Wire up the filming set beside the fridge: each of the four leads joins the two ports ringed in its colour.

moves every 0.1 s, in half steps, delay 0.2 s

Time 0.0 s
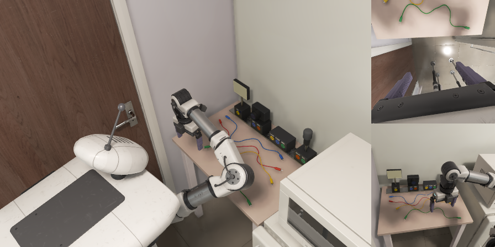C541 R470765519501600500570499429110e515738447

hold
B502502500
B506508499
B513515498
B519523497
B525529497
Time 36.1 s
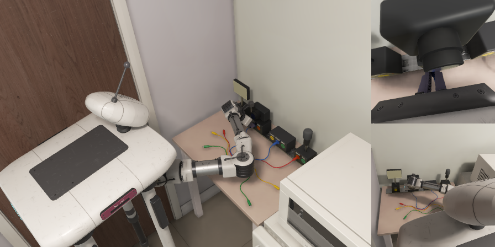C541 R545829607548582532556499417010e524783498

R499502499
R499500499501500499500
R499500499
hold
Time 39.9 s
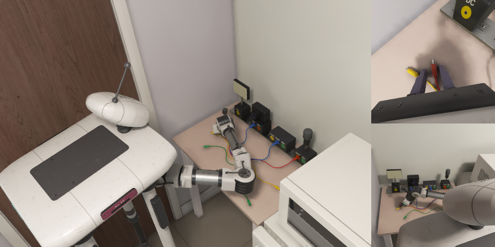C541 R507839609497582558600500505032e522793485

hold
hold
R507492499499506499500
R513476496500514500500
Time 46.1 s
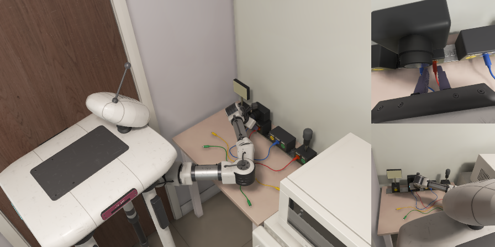C541 R547825599544582536564500423021e523782487

R457498512497464503500
R455500513498464504500
R457500512497464503511
R457500512499464501500
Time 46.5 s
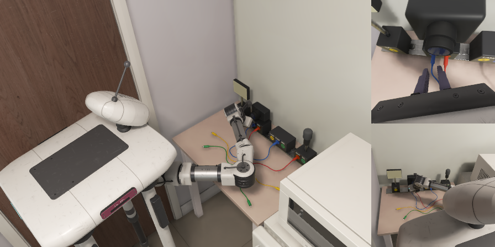C541 R538824601532584545582500443021e522781484

R457500512499462501500e500500500
R457500512497462503500
R457502512497464503500
R457502512497464503500
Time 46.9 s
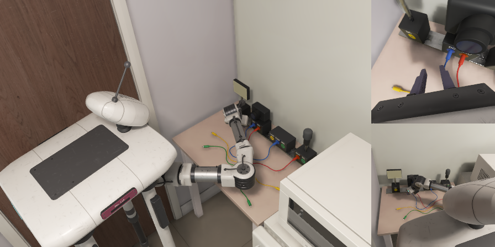C541 R529824603518585550594500467032e522783483

R457502509499464501500
R457502509497464500500e502502511
R457502509497464500500e502500520
R458502511496462501500e502508520
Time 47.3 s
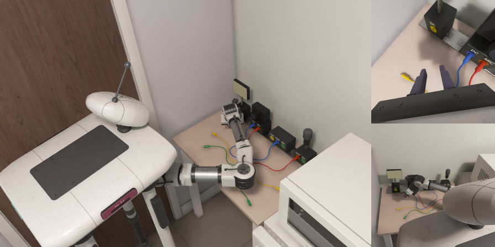C541 R519824605504586552600500493032e523784485

R458502511497462503500e502510520
R457508509497464500500e502510520
R459508508497464500500e502510523
R459508508497464500500e502510526
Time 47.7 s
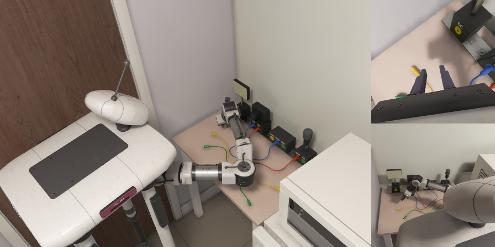C541 R510825608490587549598500520032e523785489

R460512507497464500500e502512526
R460518507497464500500e501510528
R464520505497464500500
R469524504499464499500
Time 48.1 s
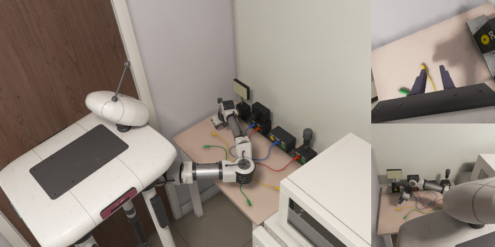C541 R502827609478588542589500546032e523788494

R476528503499466499500
R481526503497472500500
R489518499497482500500
R494508500500492500500
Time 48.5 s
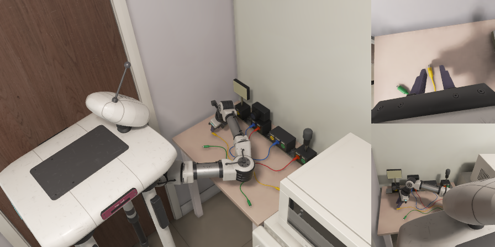C541 R495833610469589534574500567032e523791500

hold
hold
R499514490499512499500
R499526482499524499500e500500467
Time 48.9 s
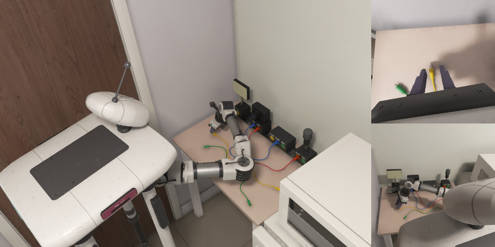C541 R494834610467589532570500571032e523793502

R499528484500520500500
R500520492500510500468
R500514497
R500506500
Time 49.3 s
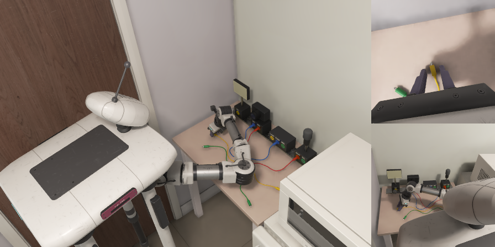C541 R494840607472589536579500562032e523794497

R500506500
hold
hold
hold
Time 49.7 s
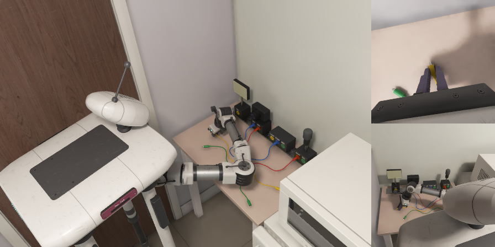C541 R495840608472589536579500561011e523794497

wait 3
R500496503500504500500
R504486507500512500500
R509478513499524499500
R511476515499534499500
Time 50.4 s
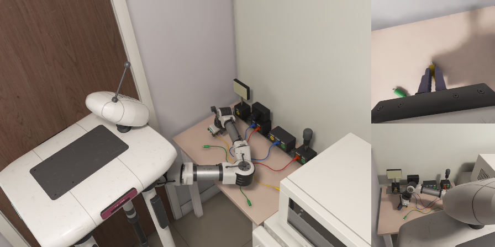C541 R494839608473589537580500560010e523794496

R515480516500538500500e503476500
R516482518500538500500e503476503
R516484518501538499500e501480510
R516486521501538499500e501480516
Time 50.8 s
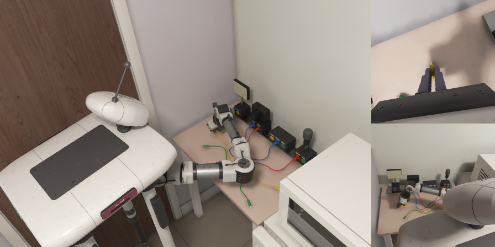C541 R497835611481589541591500541010e523790497

R517490522500538500500e501482518
R519492521500538500500e501484518
R520492519501538499500e503482521
R517494519500538497500
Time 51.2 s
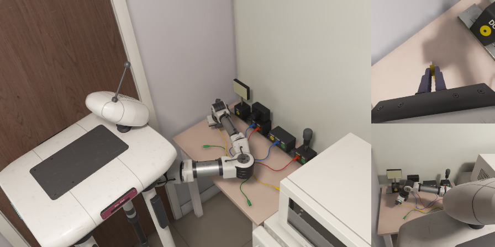C541 R500832615493589545599500514010e524786500

R519496521499538499500
R519498521500538500500
R519498521501538499500
R519498518501538499500
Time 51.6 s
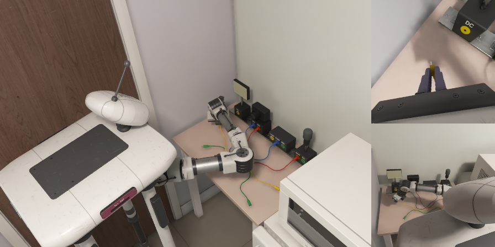C541 R504831619506589545599500486010e523783505

R519498518500538500500
R519498518500538500500
R519498518500538497500e494482535
R520498517500536497500e493478536
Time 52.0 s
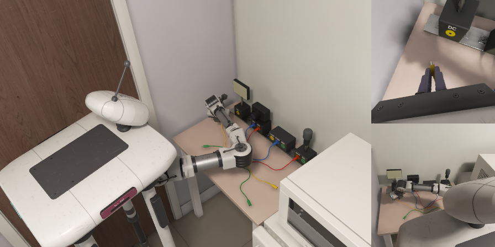C541 R508830623518589542591500459010e523782512

R520498517500536500500e491484538
R522500515500538500500
R521502514501538499500
R521500511500536497500
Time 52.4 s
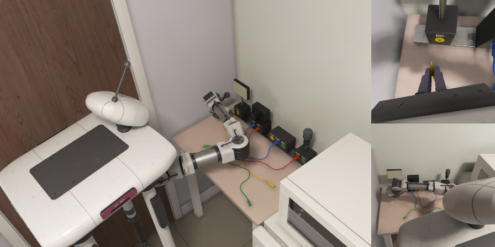C541 R512830627529589535577500436010e521778520

R517502509499526499500
R512502508500514500500
hold
R503500500500502500500
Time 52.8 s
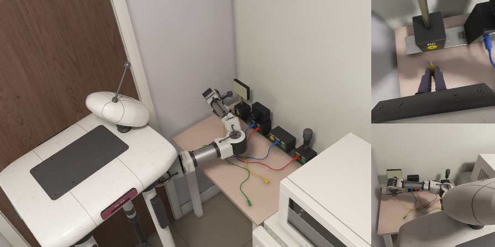C541 R516831630537589526559500419010e519778527

hold
hold
hold
hold
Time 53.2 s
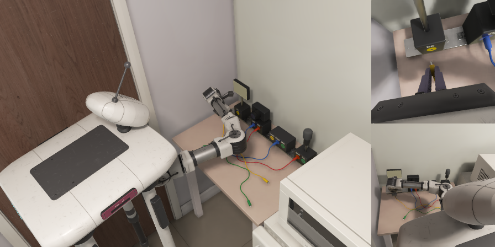C541 R517831630538589525556500417010e519779528

hold
R514500503
R528498507
R529500508
R522500510
R515500508e498494504
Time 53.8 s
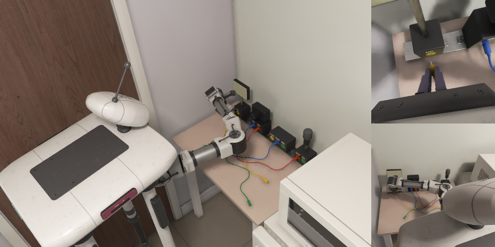C541 R521831631538589525556500417010e519779528

R511500506
R508500506
R508500506
R508500506
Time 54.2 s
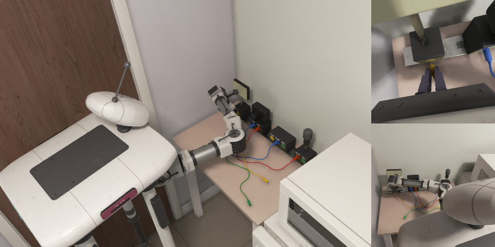C541 R524831633538589525556500417010e519778528

R511500509501500499500
R514500509
R515500511503500497500
hold
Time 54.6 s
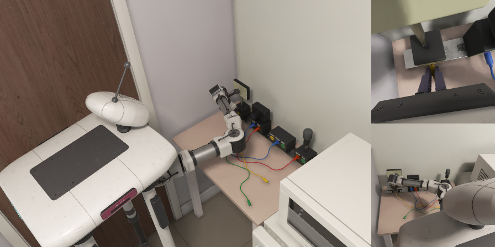C541 R526831634538589526556500417010e518779529

hold
R507500505501500499500
R501500501
R500500500501498499500
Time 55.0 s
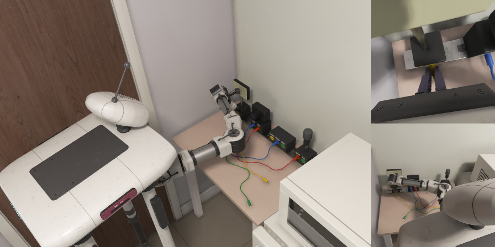C541 R526831634537589525556500417010e518779530

R499500499
hold
hold
R500500500500500500511
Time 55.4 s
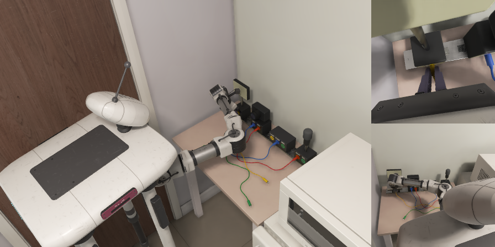C541 R526831634538589526557500418010e519779529

R501500501
hold
R501498501
R500490500
R495480494500502500500
R494472478500508500500e503478486
R498472462500518500500
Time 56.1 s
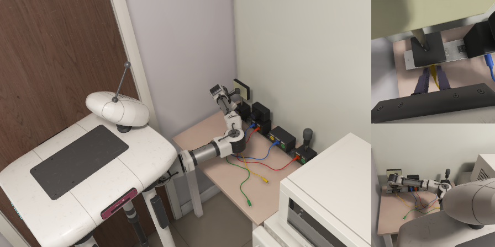C541 R526830634538589526557500418021e518779529

R507480437500526500500
R517492417500534500500
R523500406500536500500e514494441
R523504403500538500511e513494437
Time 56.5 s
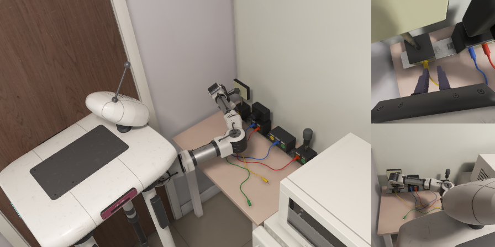C541 R526825626540589522547500412021e520775524

R523504403500538500500e510496440
R523504406500536500500e507496439
R523506406497536500500
R522504405497538500500
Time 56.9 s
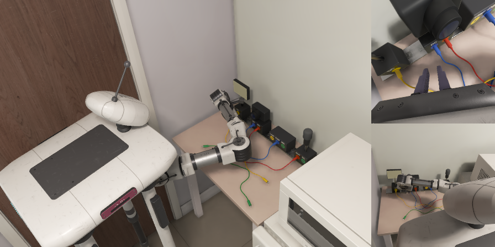C541 R531825606545589510521501402023e523774511

R520504406500538500500
R522504405500536500500e499504436
R522506405499536501500e494480437
R520506406499538501500e490462439
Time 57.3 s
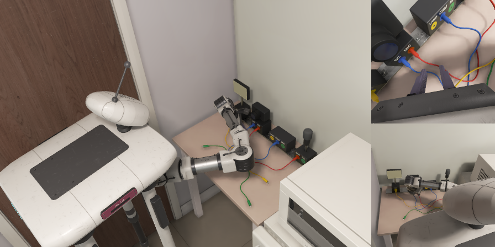C541 R536826586546589498494500400032e523775498

R520504406500538500500e487466439
R522504405499536499500e483460440
R522504405499536499500e482466441
R519504405500536500500e480482437
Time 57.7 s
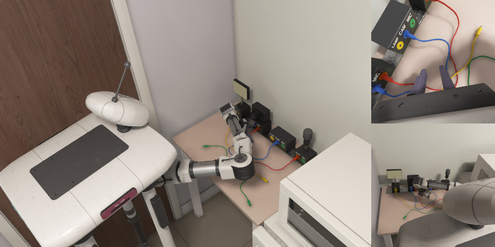C541 R540827566543589485467500406032e522770484

R517504406500538500500e482500438
R517506406499538501500e480500442
R518510410499536501500e477484448
R518512413500534500500e474472453
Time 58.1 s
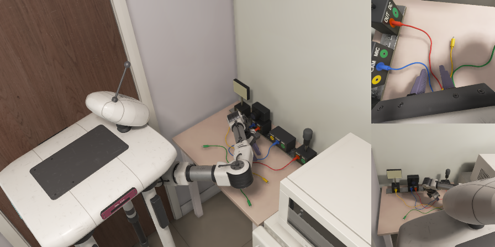C541 R545828545538589474443500418032e517766470

R515516424500530500500e478482461
R510522440500526500500e485500468
R507520464500518500500
R504514480499510499500
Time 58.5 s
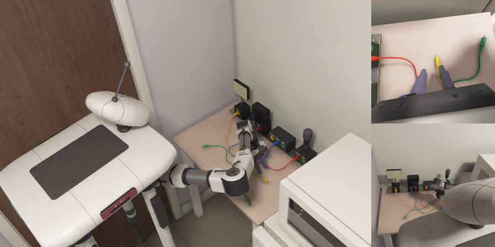C541 R548831527529589466424500435032e512762460

R502508493
hold
hold
hold
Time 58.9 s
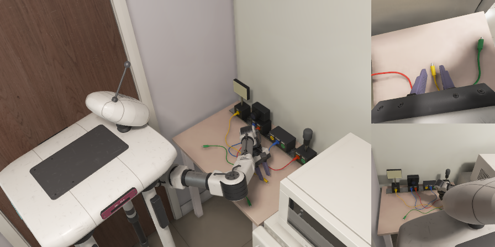C541 R549834522527589463419500442032e511764457

R500514503500502500500
R501530501
R501532501500502500500
R500524500500502500468
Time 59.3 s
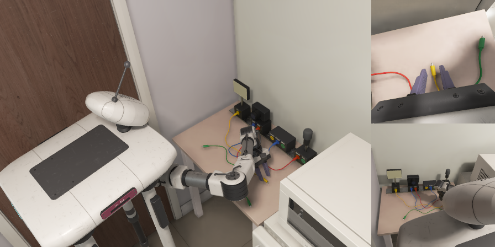C541 R549837522526589463418500442032e512764458

R499514501
R500508500
hold
hold
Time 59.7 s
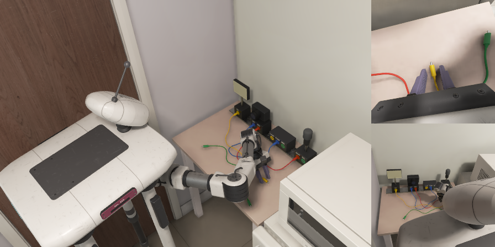C541 R550840522527589463418501443025e513767458

hold
hold
hold
R497494503500494503500
R498480510500486503500
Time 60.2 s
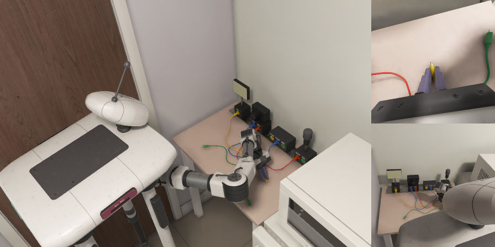C541 R550840522527589463418501443011e513768459

R502468520499476501500e496472501
R503468527500470500500
R504472537500466500500
R504478540500464500500
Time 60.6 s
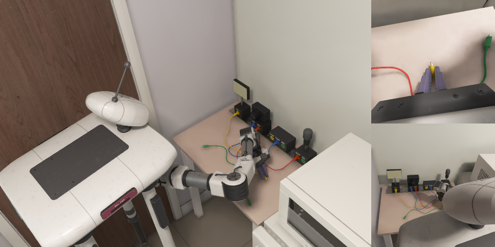C541 R550837524529589465424500435010e512765459

R504482543500462500500
R502484544501464501500
R502488544501464501500e502490511
R502490547500464500500
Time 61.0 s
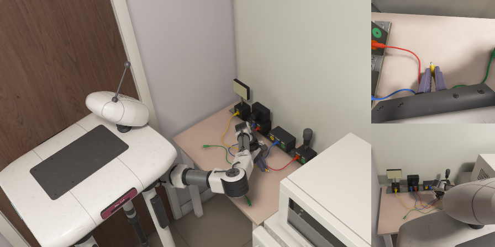C541 R550832533538589474443500418010e512762460

R502492547500464500500
R502494547501464501500
R501494545501464501500
R499494547500464500500e505500512
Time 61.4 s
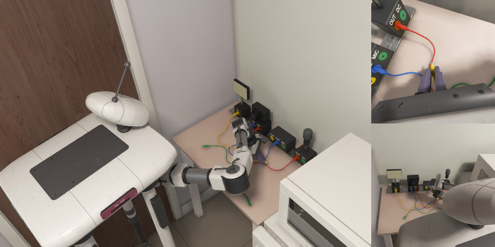C541 R551829543543589485467500406010e513761463

R499494547500464500500e504494510
R502494547500464500500
R502494547500464500500
R501496548501462501500
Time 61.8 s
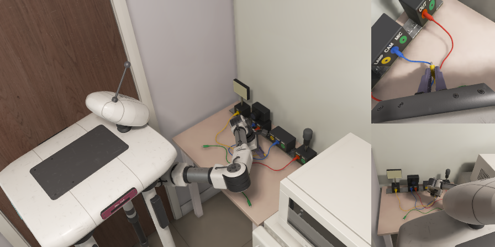C541 R551828552545589497493500400010e514761465

R502496547501464501500
R503498545500464500500
R505502547500464500500e506506513
R509506546500464500500e506508513
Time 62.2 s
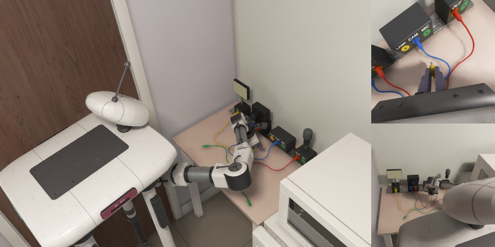C541 R551827562544589509520500402010e516763468

R514512539501464501500e507516510
R517518533501466501500e507522507
R515518522500474500500
R509514513500486500500
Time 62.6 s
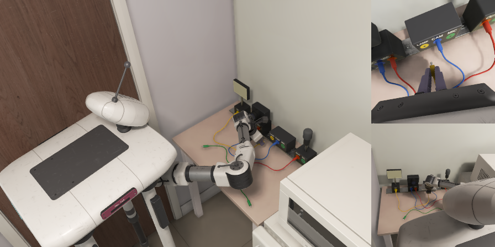C541 R553828572540589520546500411010e517765471

hold
hold
hold
R501500499
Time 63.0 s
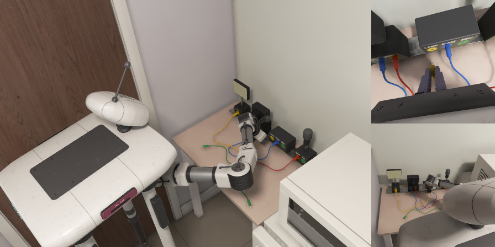C541 R555831575537589525556500417010e518768472

hold
hold
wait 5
R514500503501500499500
R527498506502500496500
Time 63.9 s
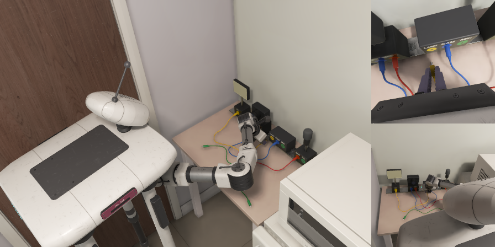C541 R555831575537589525556500417010e518768471

R529498508502500496500
R524500508
R515500508
R511500506
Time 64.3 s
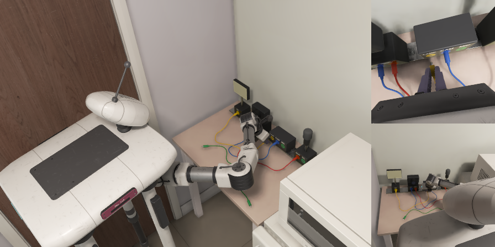C541 R559830576539588526556500417010e519769472

R508500506
R508500506
R508500506
R512500508501500499500e501494507
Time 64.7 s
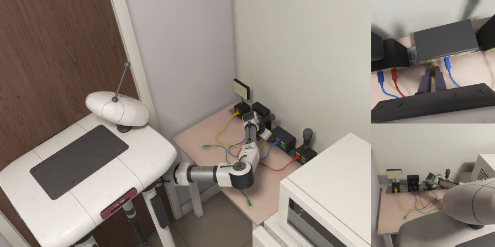C541 R562830578539588526556500417010e519770474

R514500509e501494507
R514500509503500497500e502500509
R510500508e503506506
R510500508
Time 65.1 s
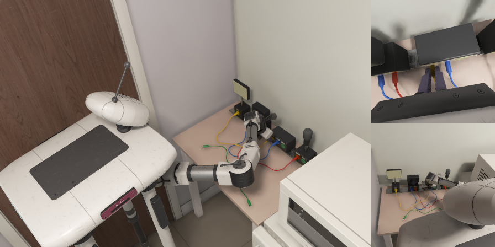C541 R564830579539588527556500417010e520769476

hold
hold
R506500503501498499500
R501500501500498500500
R500500500
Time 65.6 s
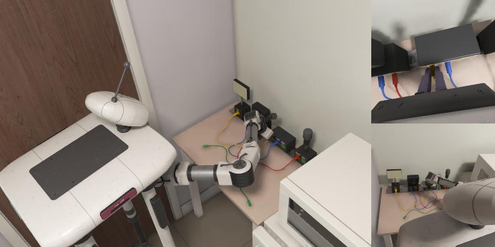C541 R564830579539588526556500417010e520770476

R499500499
hold
hold
R500500500500500500511
